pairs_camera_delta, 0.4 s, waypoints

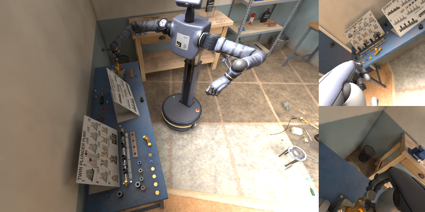R -446 -485 1580, 3 64 77, -26 -74 62, 17, tips 12 30 124, 23 62 125, 6 63 124, -10 43 56, -22 42 50. L 339 -76 960, 3 63 77, 94 -29 20, 23, tips 17 -21 106, 16 -73 108, 6 -44 74, -10 -40 66, -21 -39 60. Base. Camera 1860, -4 -63 -77

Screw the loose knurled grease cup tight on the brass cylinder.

R: position x=-1 y=+0 z=+0 rotation rx=+0.3 ry=+4.9 rz=+6.1 grip=-17 thumb thumb_x=+12 thumb_y=+19 thumb_z=-7 index index_x=-1 index_y=-8 index_z=-3 middle middle_x=+0 middle_y=-7 middle_z=-3 ring ring_x=+0 ring_y=+0 ring_z=+0 little little_x=+1 little_y=-1 little_z=+1 | L: position x=-1 y=+0 z=+0 grip=+1 thumb thumb_x=+0 thumb_y=+0 thumb_z=+0 index index_x=+0 index_y=+0 index_z=+0 middle middle_x=+0 middle_y=+0 middle_z=+0 ring ring_x=+0 ring_y=+0 ring_z=+0 little little_x=+0 little_y=+0 little_z=+0 | base forward=+0 left=+0 turn_left=+0.0
